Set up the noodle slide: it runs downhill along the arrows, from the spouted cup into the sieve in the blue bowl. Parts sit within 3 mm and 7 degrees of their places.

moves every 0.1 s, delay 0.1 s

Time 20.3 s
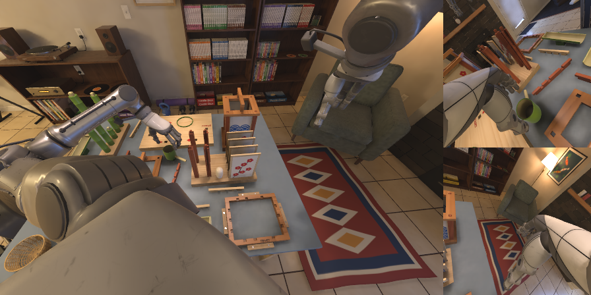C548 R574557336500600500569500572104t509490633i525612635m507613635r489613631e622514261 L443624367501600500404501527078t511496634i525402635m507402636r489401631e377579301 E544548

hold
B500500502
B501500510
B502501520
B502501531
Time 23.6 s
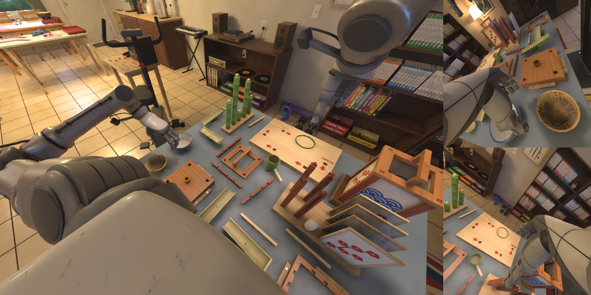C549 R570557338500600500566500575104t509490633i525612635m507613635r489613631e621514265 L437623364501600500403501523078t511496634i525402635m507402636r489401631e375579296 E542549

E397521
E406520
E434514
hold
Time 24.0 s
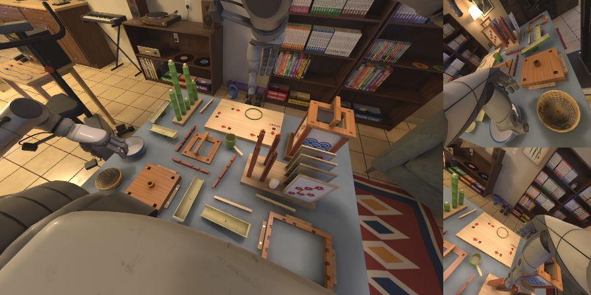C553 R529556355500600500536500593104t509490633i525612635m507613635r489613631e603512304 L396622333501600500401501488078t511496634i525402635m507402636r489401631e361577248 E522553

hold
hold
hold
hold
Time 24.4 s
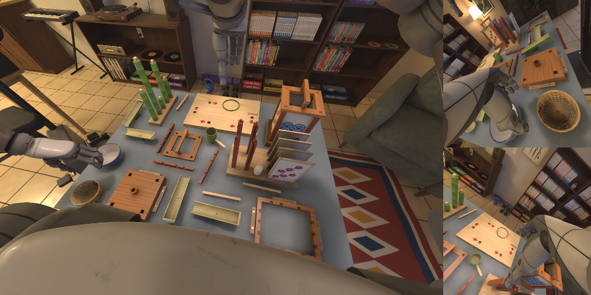C555 R508555357500600500520500598104t509490633i525612635m507613635r489613631e589512320 L381622313501600500404501471078t511496634i525402635m507402636r489401631e361577223 E512555

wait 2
R501499498500500501500
R501501497499501503500
R500502496497502507500
R499504494495502512500e511510500
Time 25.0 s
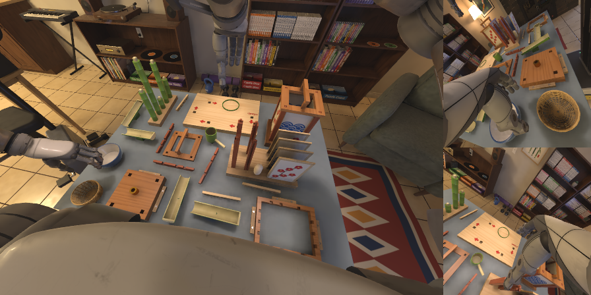C555 R508555357498600499520501598104t509490633i525612635m507613635r489613631e590512320 L381622313501600500404501471078t511496634i525402635m507402636r489401631e361577223 E512555

R498505491493504517500e517513499
R498504489490506521500e521518498
R497501487487508525500e525523497
R498497486485510530500e529528495
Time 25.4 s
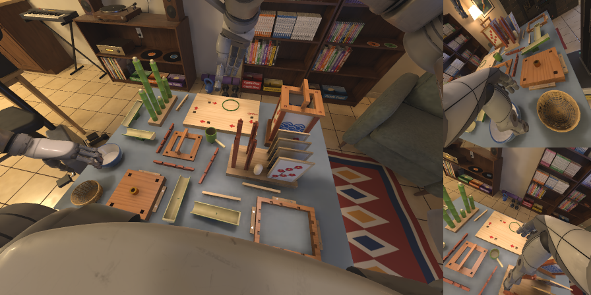C555 R505557353470594487525521595104t509490633i525612635m507613635r489613631e597518319 L381622313501600500404501471078t511496634i525402635m507402636r489401631e361577223 E512555

R499492485482513534500e535531491
R503486485479516537500e538534487
R508478487475519539500e540538483
R515470490471521542500e542538477
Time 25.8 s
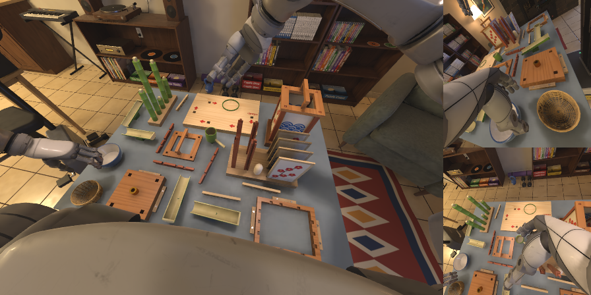C555 R503552346425561476523559578104t509490633i525612635m507613635r489613631e612531315 L380622313501600500404501471078t511496634i525402635m507402636r489401631e361577223 E512555

R523464494468523544500e545540471
R534458500464525545500e545541464
R547456506460526547500e542540459
R560457511457527548500e543539451
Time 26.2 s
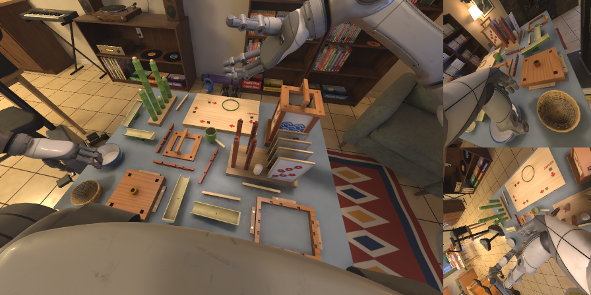C555 R513533346400493496492594533104t509490633i525612635m507613635r489613631e631546303 L380621313501600500404501471078t511496634i525402635m507402636r489401631e360577223 E512555

R573460515455527549500e539535446
R584464516451526552500e536531441
R587466511448522555500e531522440
R580471503447516556500e525516444
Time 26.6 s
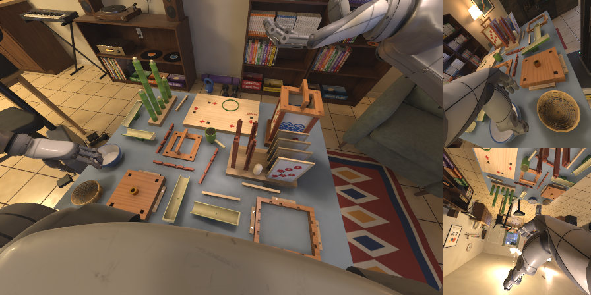C555 R546514356436448557430569484104t509490633i525612635m507613635r489613631e648559280 L380622313501600500404501471078t511496634i525402635m507402636r489401631e360577223 E512555

R567476495448510556500e518509452
R556482490449506557500
R546486487450502557500
R535489485456500552500
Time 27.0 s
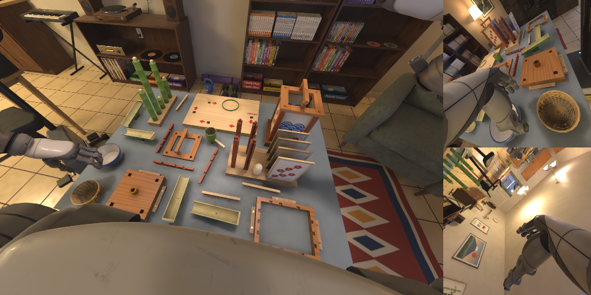C555 R576506356481481596406475476104t509490633i525612635m506613635r489613631e658561258 L380622313501600500404501471078t511496634i525402635m507402636r489401631e360577223 E512555

R524489484463498544500
R515489485470498535500e504492482
R515492489474500528500e503493485
R526502496474506523500e503491482
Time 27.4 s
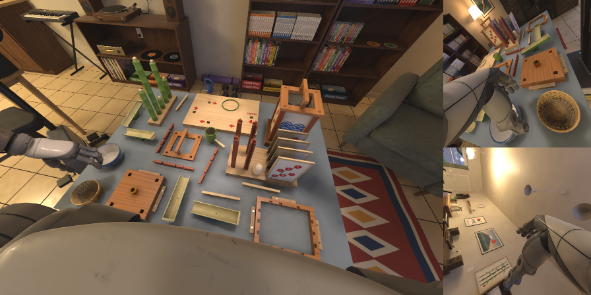C555 R586503350477523595440420504104t509490633i525612635m506613635r489613631e661556246 L380621314501600500404501471078t511496634i525402635m507402636r489401631e360577224 E512555

R545514503472515519500e503491478
R560526504470521515500e502490477
R565535498469523510500e502489477
R560539489469522507500e502489478
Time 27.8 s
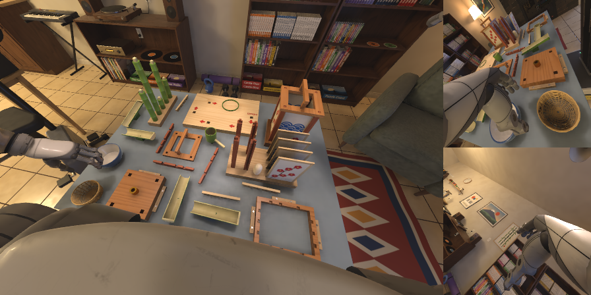C555 R607513351486556581469419551104t509490633i525612635m506613635r489613631e662552236 L380622314501600500404501471078t511496634i525402635m507402636r489401631e360577224 E512555

R550538480469519505500e500487479
R539536473470515503500e500486481
R530533468472512502500e499485483
R523527466474510501500e499484485
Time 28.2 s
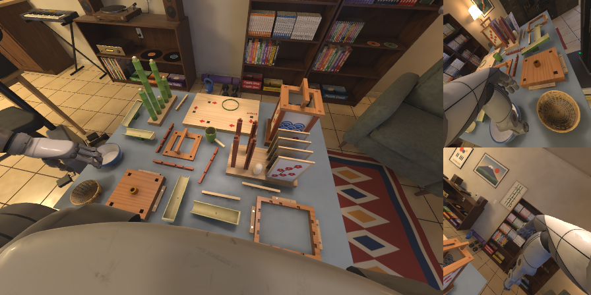C555 R627531341498586551492449586104t509490633i525612635m506613635r489613631e663548227 L380621314501600500404501471078t511496634i525402635m507402636r489401631e360577224 E512555

R516524465476507501500e498483487
R511519467478505500500e498483490
R507514469480503500500e498484493
R505510472484502500500e498487493
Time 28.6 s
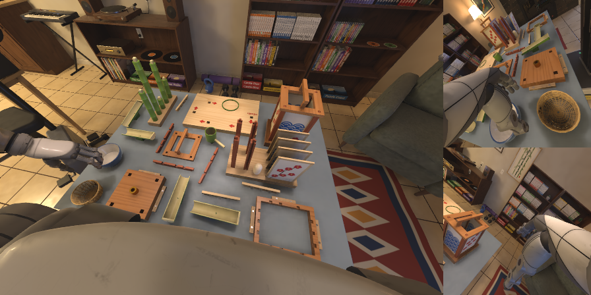C555 R634542326500598519501481598104t509490633i525612635m506613635r489613631e662543221 L380621314501600500404501471078t511496634i525402635m507402636r489401631e360577224 E512555

R504507477487501500500
R502505482490501500500
R501503488493500500500
R501500493
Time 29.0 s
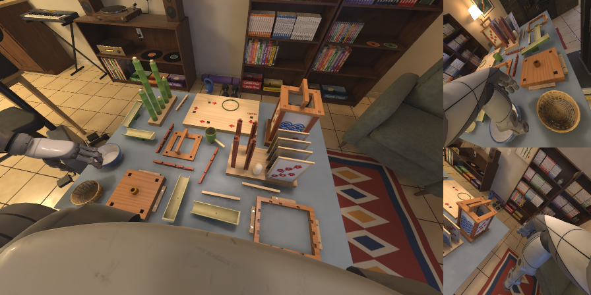C555 R635545317500600502503498600104t509490633i525612635m506613635r489613631e662540219 L380622314501600500404501471078t511496634i525402635m507402636r489401631e360577224 E512555

R500499497499500500500
hold
hold
hold
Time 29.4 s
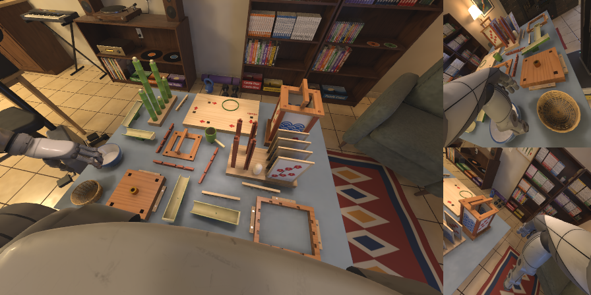C555 R635545316500600500503500600104t509490633i525612635m506613635r489613631e661539218 L380622314501600500404501471078t511496634i525402635m507402636r489401631e360577224 E512555

hold
hold
R500499498
hold
R500499498
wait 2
Li500498500
Lt499509500i500488497m499494498r500498500
Lt497523495i500476491m500482494r500488497
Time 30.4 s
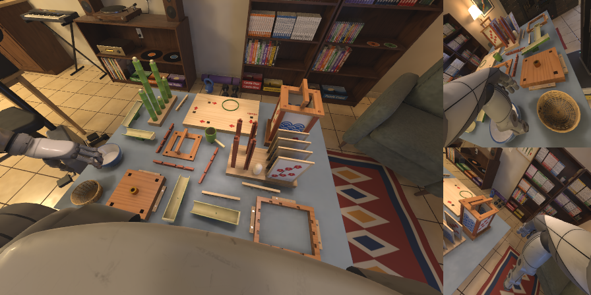C555 R635545316500600500503500600104t509490633i525612635m506613635r489613631e661539218 L380622314501600500404501471079t511496634i525402635m507402636r489401631e360577224 E512555

Lt496531490i500468484m500466484r500471489
Lt496532483i500472483m500467482r500463481
Lt498522485
Li500489491m500488491
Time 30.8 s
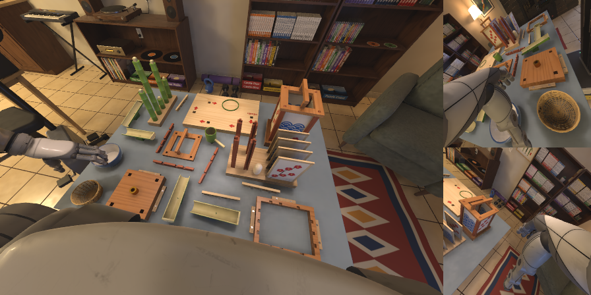C555 R635545315500600500503500600104t509490633i525612635m506613635r489613631e661539218 L380621314501600500404501471104t507527625i525369621m507370622r489374621e360577224 E512555

Li500494495m500493495r500492493
Lr500495496
L500500502500502500500t501494505i500503504m500503504r500503503
L499500508500505500500t500497502m500505505r500505505
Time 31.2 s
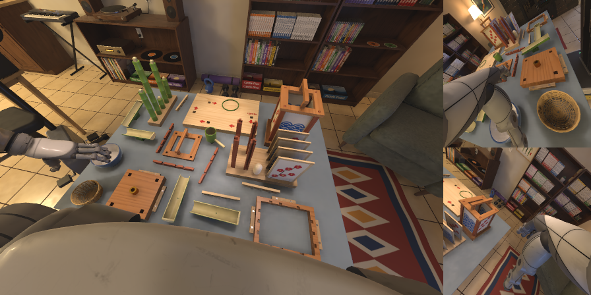C555 R635545315500600500503500600104t509490633i525612635m506613635r489613631e661539218 L380622314501600500404501471104t506539615i525358612m507358613r488358609e360577224 E512555

L497501516500510499500i500505505m500506505r500505505
L496503523500514498500t500497501i500506506m500506505r500505505
L495503528501517498500i500505504m500505504
L495503529501518499500t500496503i500504503
